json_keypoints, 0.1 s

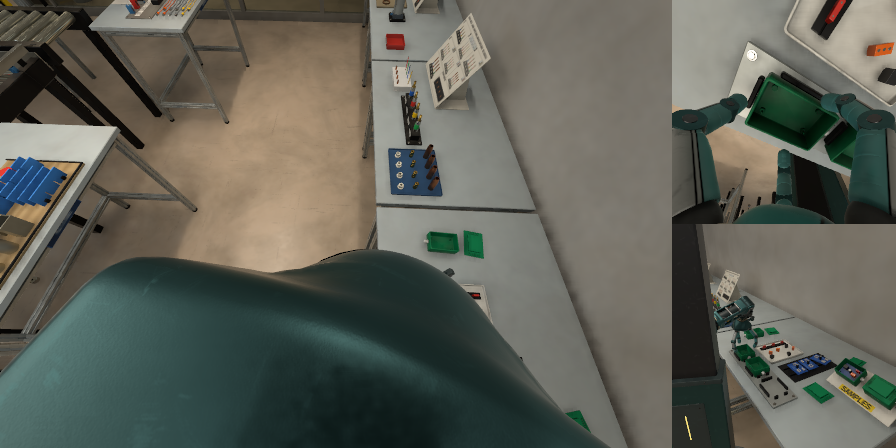R 304 -160 65, 0 0 -100, -92 -39 0, 96, tips 0 -56 152, 49 28 152, -49 28 152. Base. Camera 86 26 859, 39 19 -90, 43 -90 0
{"arm": {"points": [304.3, -159.4, 185.4, 357.8, -137.2, 65.3, 250.5, -182.2, 65.5], "thumb": [0.0, -56.2, 152.4], "index": [49.1, 28.3, 152.4], "middle": [-49.0, 28.3, 152.4]}, "base": [0.0, 0.0, 0.000]}

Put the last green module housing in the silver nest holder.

{"arm": {"points": [304.3, -159.5, 190.4, 359.9, -136.4, 70.2, 248.4, -183.1, 70.5], "thumb": [0.0, -59.2, 152.4], "index": [51.1, 29.3, 152.4], "middle": [-50.9, 29.3, 152.4]}, "base": [-0.1, 0.0, 0.000]}
